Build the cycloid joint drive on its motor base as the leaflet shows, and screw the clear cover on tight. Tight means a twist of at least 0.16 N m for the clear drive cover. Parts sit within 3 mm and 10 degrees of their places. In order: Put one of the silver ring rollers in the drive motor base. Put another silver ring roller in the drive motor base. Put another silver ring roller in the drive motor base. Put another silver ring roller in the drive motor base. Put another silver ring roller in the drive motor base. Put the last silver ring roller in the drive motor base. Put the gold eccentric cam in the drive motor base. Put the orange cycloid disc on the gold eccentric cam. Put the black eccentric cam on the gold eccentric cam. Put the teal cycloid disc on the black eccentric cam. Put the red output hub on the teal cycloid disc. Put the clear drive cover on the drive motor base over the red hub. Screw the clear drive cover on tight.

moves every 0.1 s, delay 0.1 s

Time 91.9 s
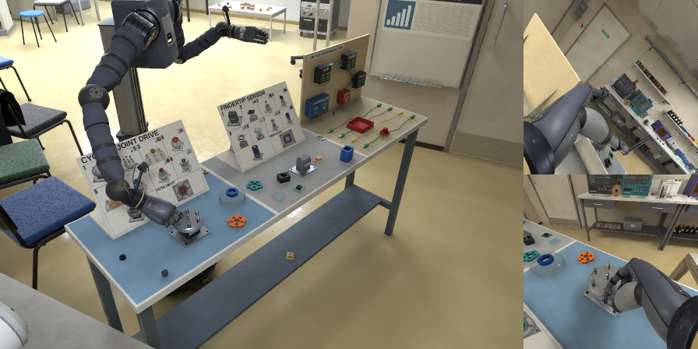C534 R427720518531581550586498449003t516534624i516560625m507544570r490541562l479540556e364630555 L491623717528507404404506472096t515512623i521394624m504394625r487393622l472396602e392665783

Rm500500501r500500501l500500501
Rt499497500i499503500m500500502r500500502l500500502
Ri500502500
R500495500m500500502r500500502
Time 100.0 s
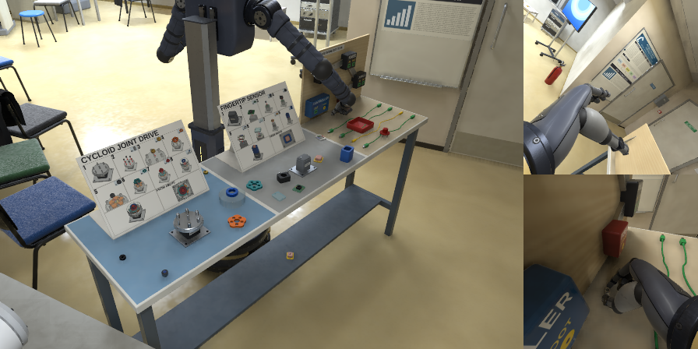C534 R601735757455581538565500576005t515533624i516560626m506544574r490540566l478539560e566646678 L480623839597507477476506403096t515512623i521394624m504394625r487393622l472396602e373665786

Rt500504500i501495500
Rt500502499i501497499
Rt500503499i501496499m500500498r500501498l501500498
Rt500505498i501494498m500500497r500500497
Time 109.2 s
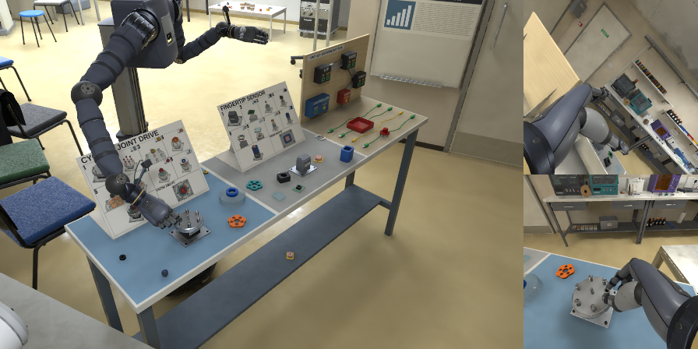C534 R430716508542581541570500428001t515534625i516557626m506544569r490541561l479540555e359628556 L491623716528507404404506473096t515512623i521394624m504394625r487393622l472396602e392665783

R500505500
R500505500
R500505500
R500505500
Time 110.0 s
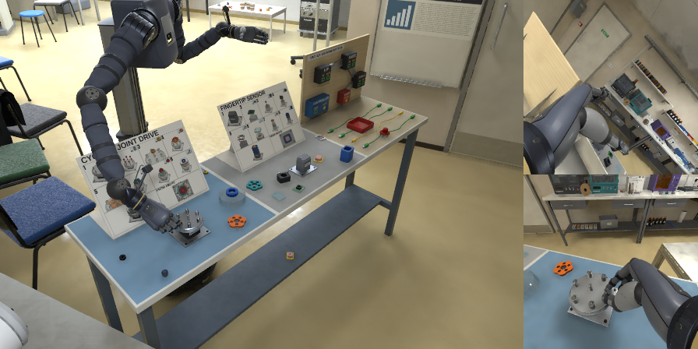C534 R430720508542581541570500428001t516534625i516557626m506544569r490541561l479540555e362632557 L491623716528507404404506473096t515512623i521394624m504394625r487393622l472396602e392665783

hold
Rt501503499i501497499
Rt500501500i500499500
Rt500499500i500501500
Rt500497500i500502500
Rt500496500i500504500
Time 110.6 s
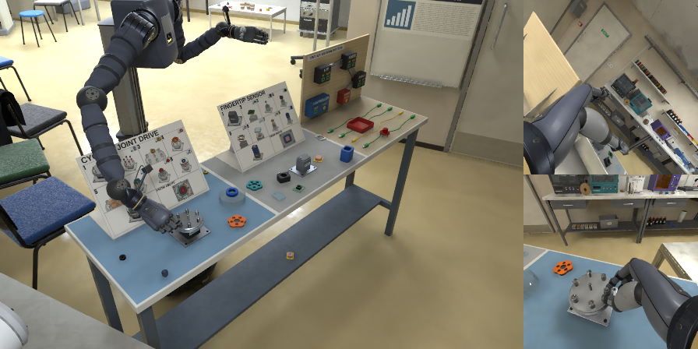C534 R429721508542581541570500428003t516533625i516558626m506544569r490541561l479540555e362632557 L491623716528507404404506473096t515512623i521394624m504394625r487393622l472396602e392665783

Rt500495500i499507500m500500501r500500501
Rt500495500i499507500m500500502r500500502l500500502
Rt499497499i499504499m500499503r500499503l500499503
Rm500499503r500499503
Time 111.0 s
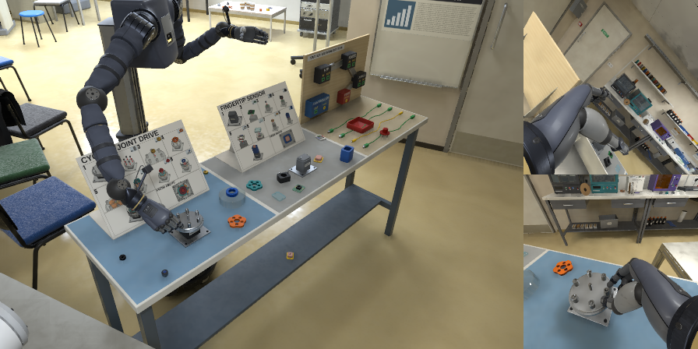C534 R429721508542581541570500428012t516528625i515564626m506544571r490541563l479540556e362632557 L491623716528507404404506473096t515512623i521394624m504394625r487393622l472396602e392665783

Rt499501500m500500502r500500502l500499502
R500498500m500500502r500500502
R501493501
R504488504t500501500
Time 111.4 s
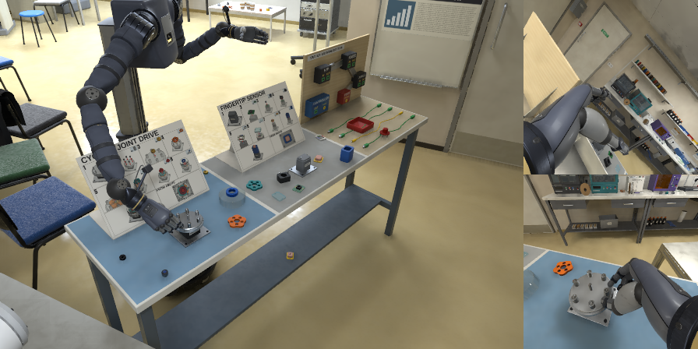C534 R430719509542581541570500428011t515528625i515565625m507543574r490540566l478539559e361631557 L492623716528507404404506473096t515512623i521394624m504394625r487393622l472396602e392665783

R509486509500501501500
R515487516499502501500
R525491526499503501500
R533495534499504502500
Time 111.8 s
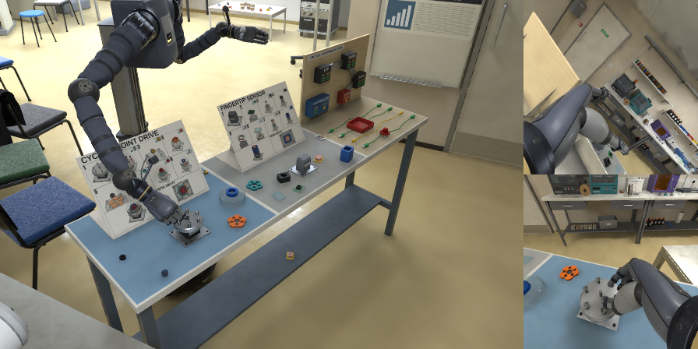C534 R435715514542582539568500427011t515528624i515565625m507543574r490540566l478539559e357625555 L491623716528507404404506473096t515512623i521394624m504394625r487393622l472396602e392665783

R538501538498504502500
R540506540498504502500
R541508541498504502500
R540509541498503503500t500499500i500501500
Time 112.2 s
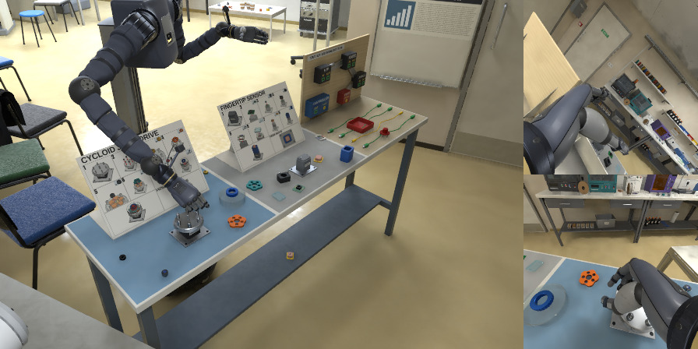C534 R452716531542584534563500423011t515528624i515565625m507543574r490540566l478539559e359623554 L491623716528507404404506473096t515512623i521394624m504394625r487393622l472396602e392665783

R539509542498501503500
R538507543497497504500t500496500i500504500
R536504545496492505500t500496500
R533499546494486506500t500495500i500505500
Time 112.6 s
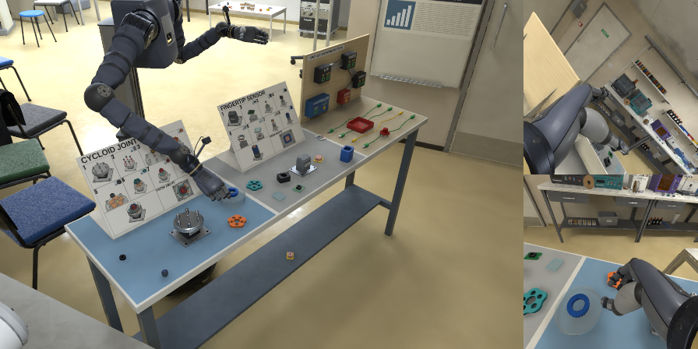C534 R469719550537587531565500424014t515526624i515567625m507543574r490540566l478539559e371628552 L491623716528507404404506473096t515512623i521394624m504394625r487393622l472396602e392665783

R527494545493477506500t500494500i500506500
R520490541492471506500
R512488533492468506500t500493500i500507500
R505486527492468505500t500496500i500504500
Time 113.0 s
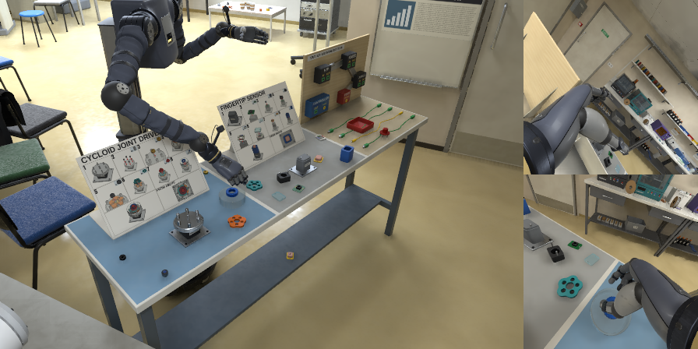C534 R479717569517594531588500452023t515520624i515574625m507543574r490540566l478539559e385625550 L492623716528507404404506473096t515512623i521394624m504394625r487393622l472396602e392665783

R502485522491468503500t500491500i500508500
R502486520491469501500t500496500i500503500
R502487517491471500500t500490500i500509500
R502489515492472500500t501500500i500501500e518482498
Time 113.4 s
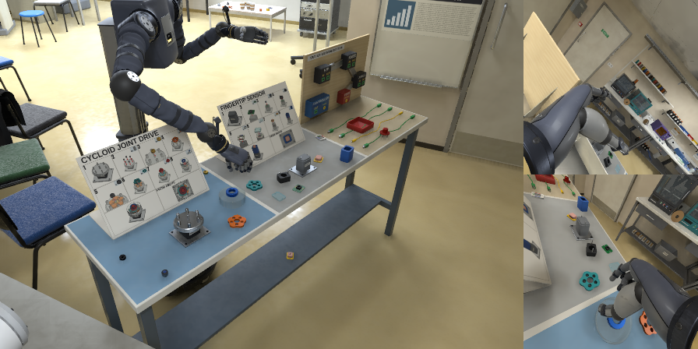C534 R479711578501598521600500497034t515513625i515581625m506543574r490540566l478539559e395616547 L491623716528507404404506473096t515512623i521394624m504394625r487393622l472396602e392665783

R502489512492473499500t501492500i500508500e518482499
R503489510492474498500t500492500i500508500e514487500
R501490510492473497500t500495500i500505500
R501489508491471496500t500491500i500508500
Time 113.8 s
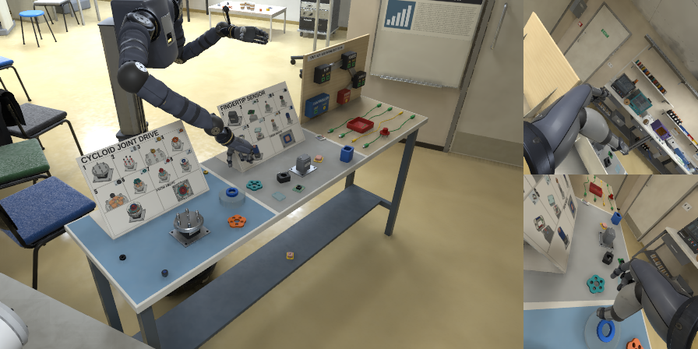C534 R480706583497600508593500537047t515504625i515590626m506543574r490540566l478539559e402609547 L492623716528507404404506473096t515512623i521394624m504394625r487393622l472396602e392665783

R500489506491468494500t500494500
R498492507493467494500t500491500i500509500
R494495508494467494500
R491498510496466495500t500494499i500505499
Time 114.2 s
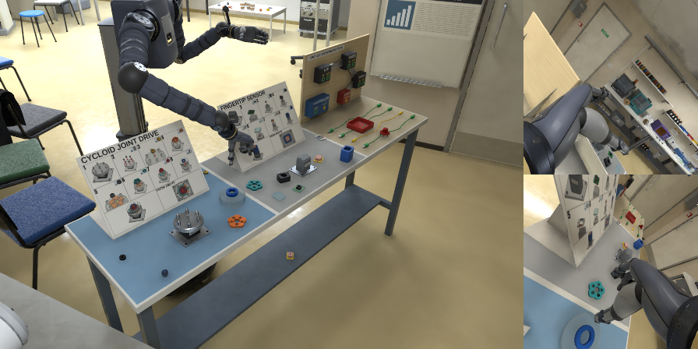C534 R479702586506600495561500580062t515494625i515600625m506543574r490540566l478539559e402609547 L491623716528507404404506473096t515512623i521394624m504394625r487393622l472396602e392665783

R487502511498466496500t500495499i500504499
R484505513499466497500
R481508515500466499500t500496499i500505498
R479510517500466500500i500503499e514508505
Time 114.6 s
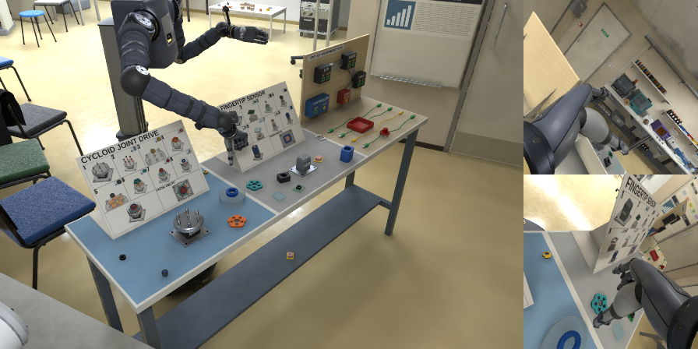C534 R474704591512599498519500598068t515490624i515603625m506543574r490540566l478539559e403612547 L491623716528507404404506473096t515512623i521394624m504394625r487393622l472396602e392665783

R477512517500467501500e517508506
R475514519499467503500i500503499
R473516520499466503500
R473517521499466503500
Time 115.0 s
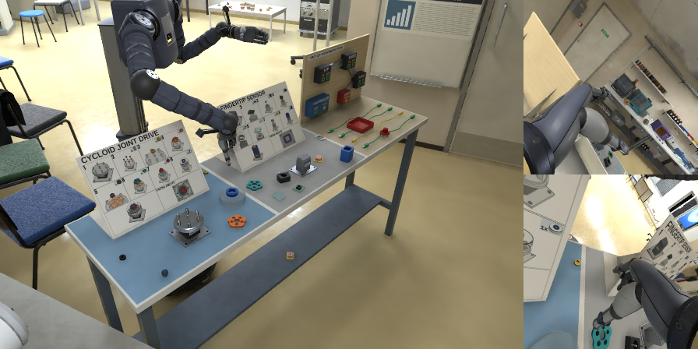C534 R463709599509600503468500595071t515488623i515605624m506543574r490540566l478539559e409616550 L492623716528507404404506473096t515512623i521394624m504394625r487393622l472396602e392665783

R472519522498467504500
R472520522497467504500e524513514
R473521521497468503500e525513516
R476523519497471502500
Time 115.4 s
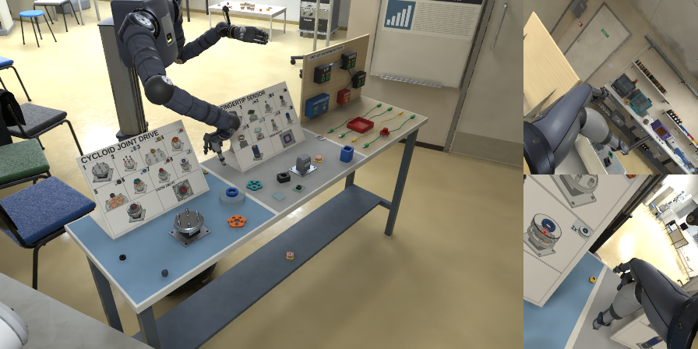C534 R450718608503600503425500567072t515488623i515605624m506543574r490540566l478539559e418622555 L491623716528507404404506473096t515512623i521394624m504394625r487393622l472396602e392665783

R479524515497476502500
R485521509498485501500
R492516504499493500500
R496508502500497500500
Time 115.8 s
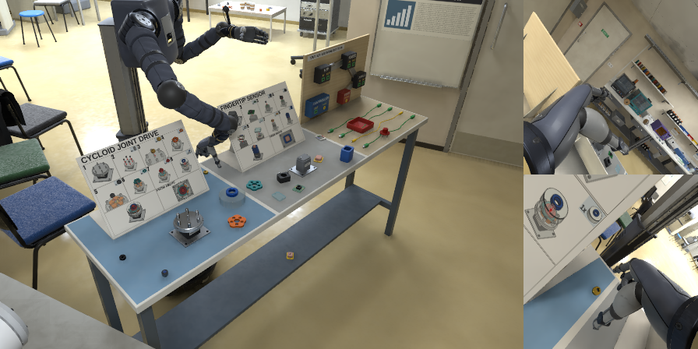C534 R442728613500600500409500541072t515488623i515605624m506543574r490540566l478539559e426629562 L492623716528507404404506473096t515512623i521394624m504394625r487393622l472396602e392665783

R499502501
hold
hold
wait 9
R499504499t500505501i500495501
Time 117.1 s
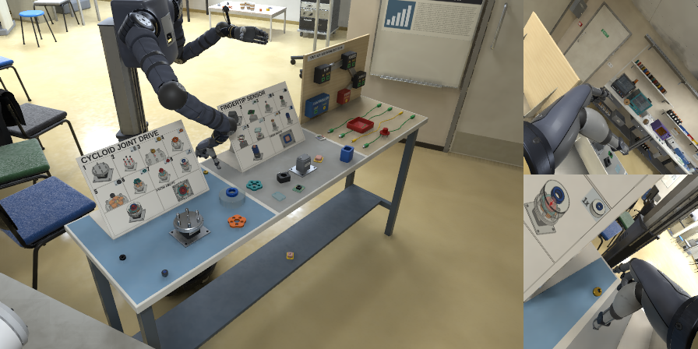C534 R442729614500600500408500539072t515488623i515605624m506543574r490540566l478539559e426630563 L492623716528507404404506473096t515512623i521394624m504394625r487393622l472396602e392665783

R499508498t500511501i500488501
R499510497t500513501i500488501
R499509497t500512498i500491499
R499509498t500511492i500490489
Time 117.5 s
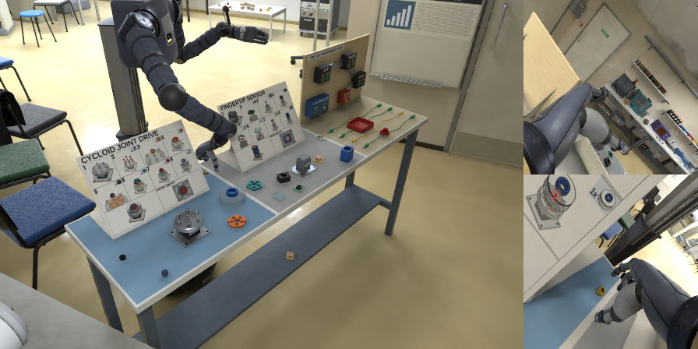C534 R441733613500600500408500539051t515501624i515592625m506543574r490540566l478539559e426632564 L492623716528507404404506473096t515512623i521394624m504394625r487393622l472396602e392665783

R499510499499500500500t500513485i500488484
R499513499t501510485i501489484
R499515500t501511489i501490491
R500514500t500506496i500499500
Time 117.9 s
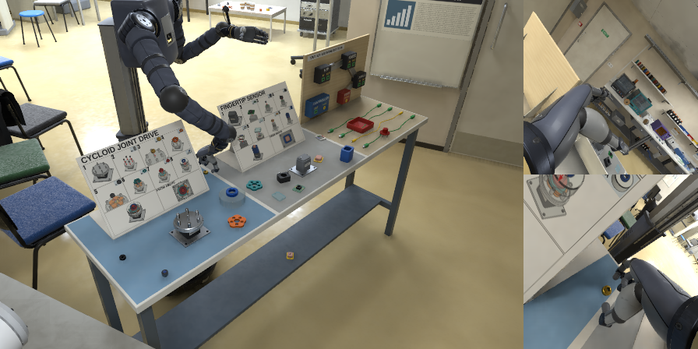C534 R441738612500600499408500539031t516515610i516578609m506543574r490540566l478539559e426634566 L492623716528507404404506473096t515512623i521394624m504394625r487393622l472396602e392665783

R500510500t500512497i501491497m500500498r500500498l501500499
R500505500t501503499i501495499m500501500r499500500l501500501
Rt501502500m500500501r500500501
Rr500500501l500500501
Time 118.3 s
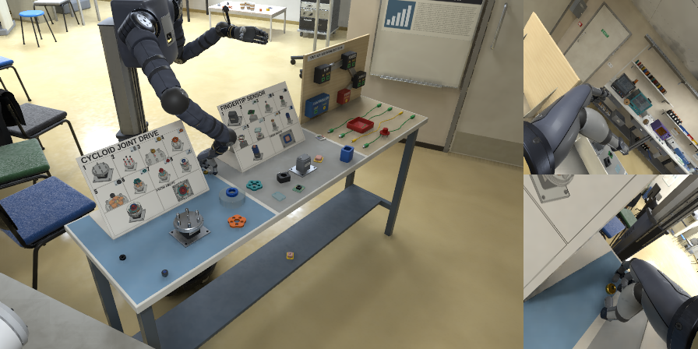C534 R441741612500600499408500539018t516524606i517570606m506544573r490540565l479539559e427637568 L491623716528507404404506473096t515512623i521394624m504394625r487393622l472396602e392665783

R500501499
Rt500501500i500496500m500500499r500500499l500500499
Rt501508498i502489497m500500497r500500497l500500498
R500501499501500500500t501510497i502488496l501500497
Rt501508498i501492498m500500497r500500497
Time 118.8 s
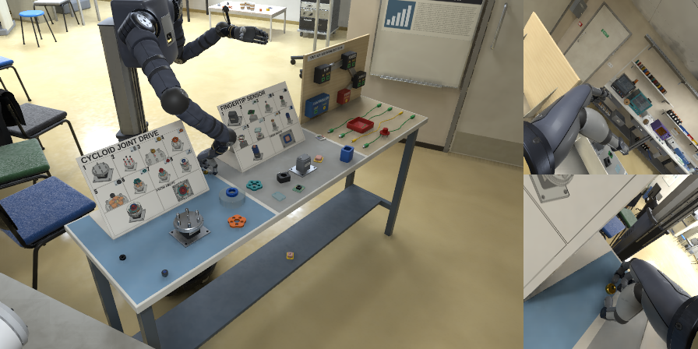C534 R441741612500600500408500539011t517527605i518563605m507543573r490540564l479539558e427637568 L491623716528507404404506473096t515512623i521394624m504394625r487393622l472396602e392665783

Rt500503500i500497501m500500497r500500497l501501497
Rt500500501i500500502m500500497r500500497
Rm500500497r500500497l500500498
R500500500i500499500m500500497r500500497l500500498
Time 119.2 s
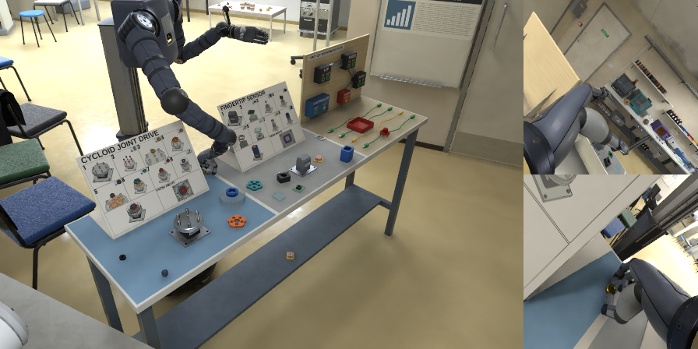C534 R441741612500600500408500539008t517529606i518561606m507543569r490540561l479540555e427637568 L491623716528507404404506473096t515512623i521394624m504394625r487393622l472396602e392665783

R500495500t500503499i500496499m500500497l500500498
R501489499500501500500
R503482499501505500500m500501498r500501499l500501499e499487491
R506476500501509500500
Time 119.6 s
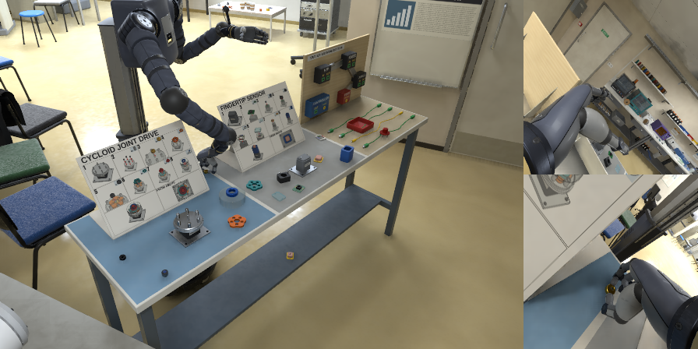C534 R441739612500600500408500540008t517530606i518562607m507543566r490540559l479540553e426636566 L492623716528507404404506473096t515512623i521394624m504394625r487393622l472396602e392665783

R511468498502517499500r500502499
R515462497503526498500
R519461496503531497500
R520464496503532497500
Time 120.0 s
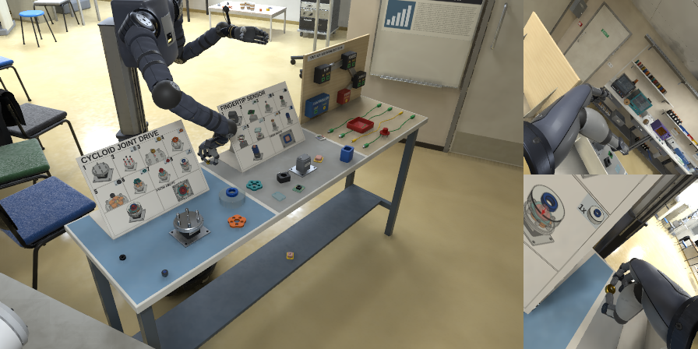C534 R447723611503600503426500567008t517530606i518562607m507544565r490542558l478541552e418624556 L492623716528507404404506473096t515512623i521394624m504394625r487393622l472396602e392665783

R520467497503533497500
R520470497503533496500
R520474496502533496500e477480487
R521477496501534497500e482481490
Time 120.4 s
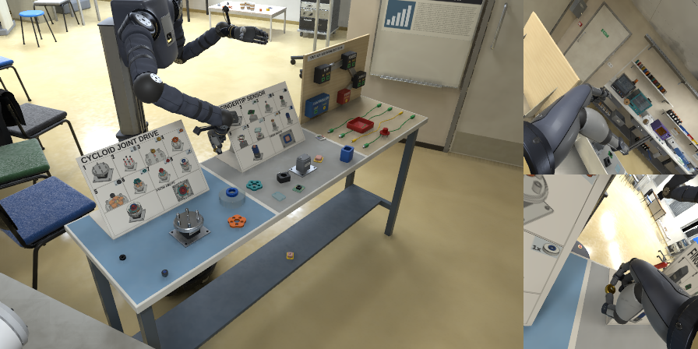C534 R456709610510599503468500595008t517530606i518562607m507544565r490542558l478541552e407616549 L492623716528507404404506473096t515512623i521394624m504394625r487393622l472396602e392665783

R522481495500534497500
R522485494500533498500
R523490492500533499500
R523496491500534500500
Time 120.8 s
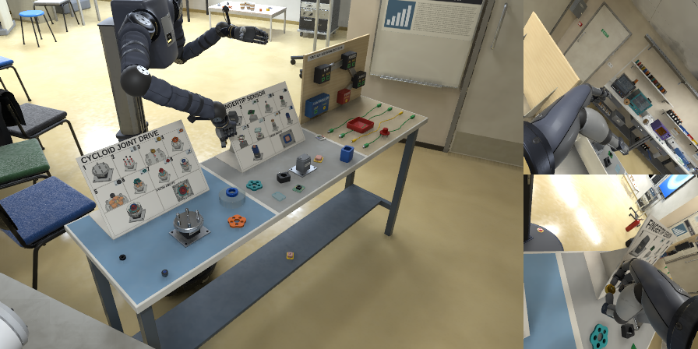C534 R465701608514599498512500599008t517530606i518562607m507544565r490542558l478541552e403611547 L491623716528507404404506473096t515512623i521394624m504394625r487393622l472396602e392665783

R523504489501534502500
R524512486503533503500
R524519483504533504500
R521523481504533505500
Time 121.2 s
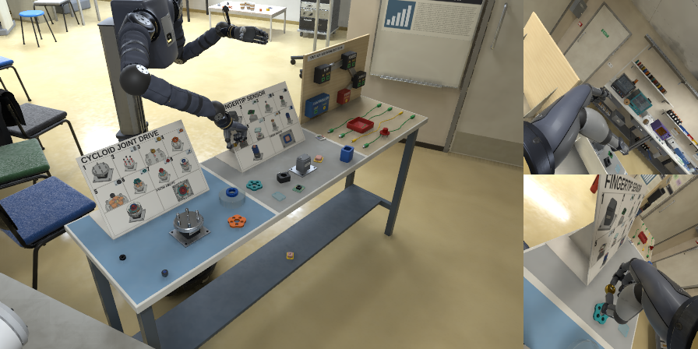C534 R475703603509599494560500580008t517530606i518562607m507544565r490542558l478541552e404612547 L491623716528507404404506473096t515512623i521394624m504394625r487393622l472396602e392665783

R514524478505533505500
R509522474507533504500
R502520471508533503500
R497519470508533502500t500501500i501495498l500501500
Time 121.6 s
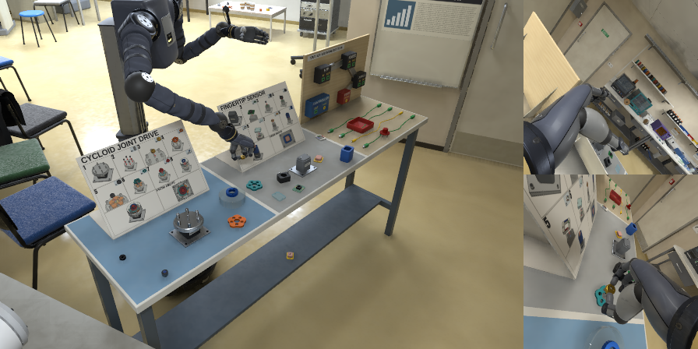C534 R483713592499600503593500536008t517530606i518562607m507544565r490542558l478541552e403620549 L492623716528507404404506473096t515512623i521394624m504394625r487393622l472396602e392665783

R492518468509533501500
R488516466509533500500
R483514464509533499500
R480512464508533498500
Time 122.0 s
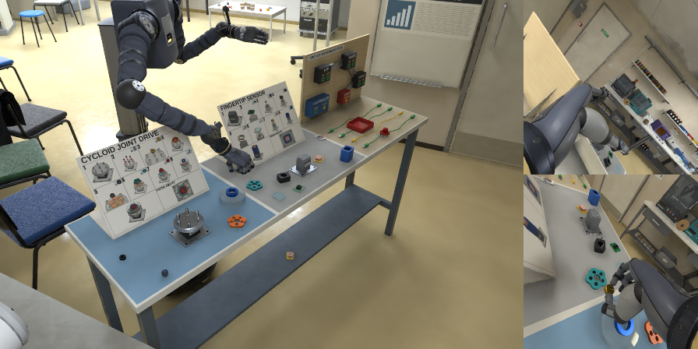C534 R479720580501599515600500493008t518530607i518561607m507544565r490542558l478542552e395624550 L492623716528507404404506473096t515512623i521394624m504394625r487393622l472396602e392665783

R478508464506533498500
R476504463504534498500
R474500462502534499500
R473497461500534500500
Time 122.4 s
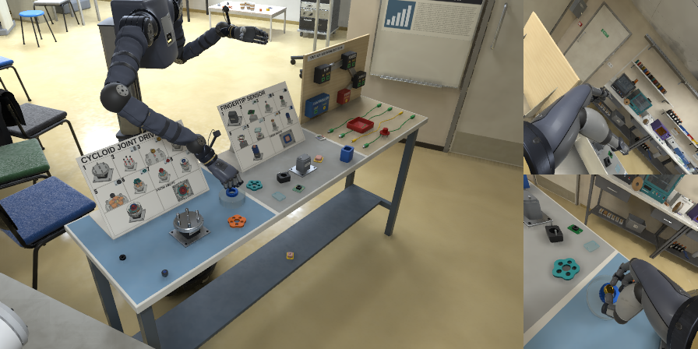C534 R470724564513597521584500445008t517530607i518561607m507544565r490542558l478542552e383627550 L491623716528507404404506473096t515512623i521394624m504394625r487393622l472396602e392665783

R472494461498534502500
R470491460497533505500
R469487459497533507500
R469485459497533509500
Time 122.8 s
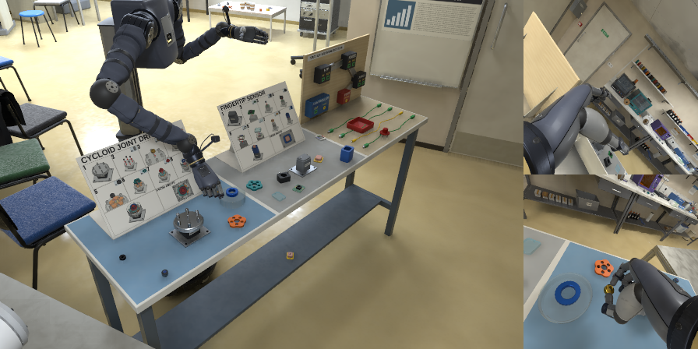C534 R457720543519598509541500409008t517530607i518561607m507544565r490542558l478542552e377620548 L491623716528507404404506473096t515512623i521394624m504394625r487393622l472396602e392665783

R469486460498532510500
R470489462499531511500
R474493465500527510500t499502498
R479499471501523508500
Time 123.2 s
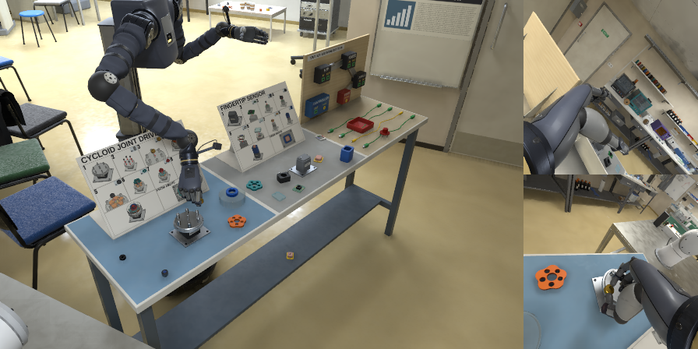C534 R443715525507600499494499400008t517530607i518561607m507544565r490542558l478542552e379616547 L492623716528507404404506473096t515512623i521394624m504394625r487393622l472396602e392665783

R485506480502516505500
R491510489501509503500t500501499
R495508495500505502500t500500499i501497499m500500501r499500501l501499501
Rm500500502
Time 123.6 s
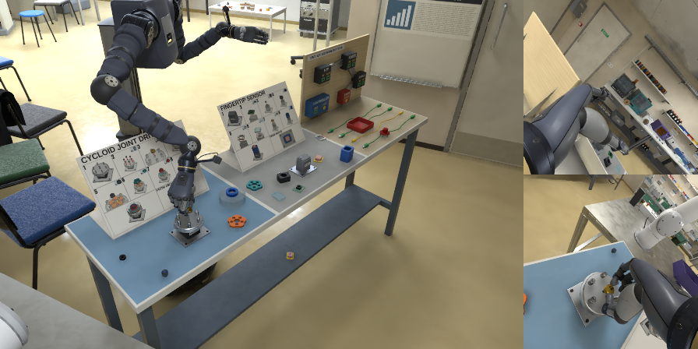C534 R437717517501600500474500403008t517530607i518561607m507544565r490542558l478542552e379620548 L492623716528507404404506473096t515512623i521394624m504394625r487393622l472396602e392665783

Ri500497499r500500502l501499502
Rm500500502
hold
R500500500496501500500
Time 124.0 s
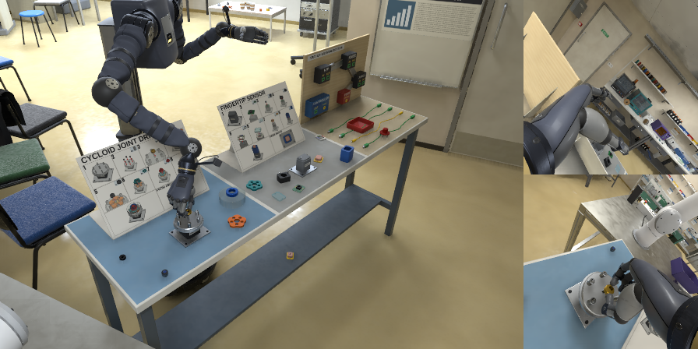C534 R437718517500600500473500404008t517529607i518561608m507544567r490542560l479540554e379622549 L492623716528507404404506473096t515512623i521394624m504394625r487393622l472396602e392665783

R500500500492503500500
R500501501491503500500
R500501502492503501500
R500501501492503501500
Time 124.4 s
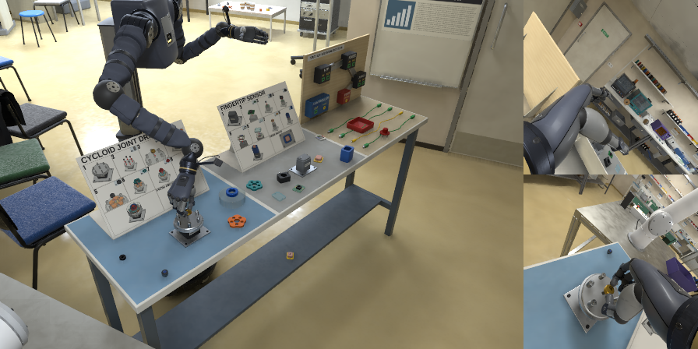C534 R437718516500600491470491405008t517529607i518561608m507544567r490542560l479540554e379625550 L492623716528507404404506473096t515512623i521394624m504394625r487393622l472396602e392665783

R500502501492503501500
R500504501495502501500
R500504500498501500500
hold
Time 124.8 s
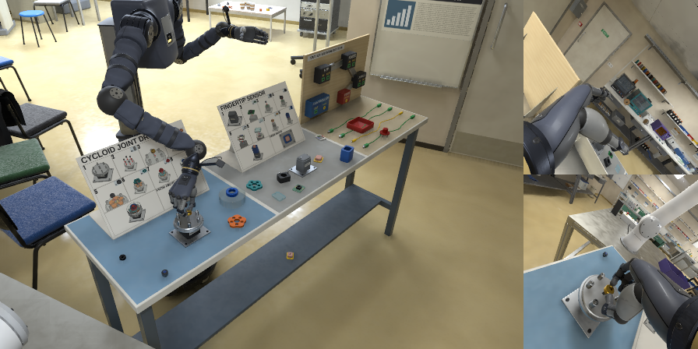C534 R437719517498598480466481408008t517529607i518561608m507544567r490542560l479540554e381631552 L492623716528507404404506473096t515512623i521394624m504394625r487393622l472396602e392665783

R500501500
hold
R500500501
R500500501
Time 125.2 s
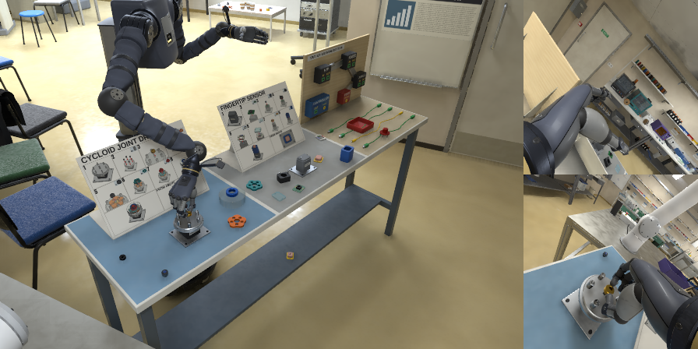C534 R437719516498598480466480408008t517529607i518561608m507544567r490542560l479540554e381631552 L491623716528507404404506473096t515512623i521394624m504394625r487393622l472396602e392665783

R500502500500500501500
R500504500501500503500t500502500i500497499r500499501
R500505500503501506500
R501506500504502509500
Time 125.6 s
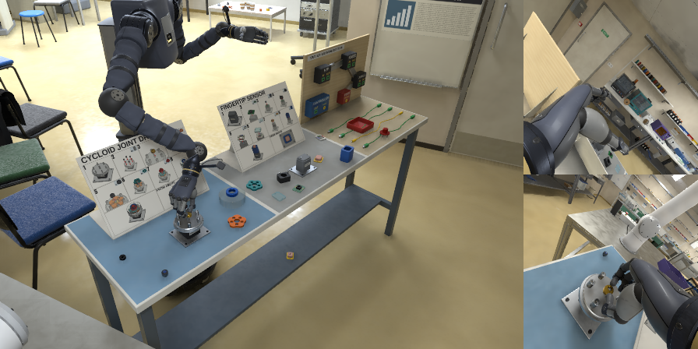C534 R437720516496598480466480408008t517530606i518560607m507544567r490542560l479540554e381632553 L491623716528507404404506473096t515512623i521394624m504394625r487393622l472396602e392665783

R501508500504502511500t500501499
R501508500504502511500
R500506500503502508500t500501499i501495497r499501499
R500504500501501504500i501496498
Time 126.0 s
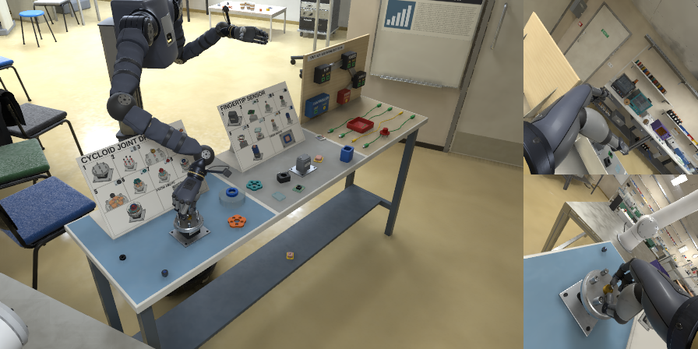C534 R437723517479597487466481408007t517531606i518561608m507544567r490541561l479540555e387638556 L492623716528507404404506473096t515512623i521394624m504394625r487393622l472396602e392665783

R500503501
hold
hold
Ri501495497
